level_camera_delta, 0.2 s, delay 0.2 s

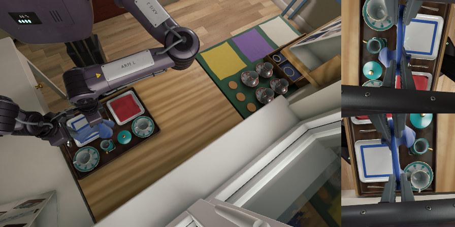R -312 675 155, 16 98 12, 57 0 -82, 8. L -244 675 206, -16 98 -11, -57 0 82, 8. Base. Camera 886, 11 93 35, 99 -12 0

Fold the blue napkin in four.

R501500500500500500496 L502500501500500500497 B502481488
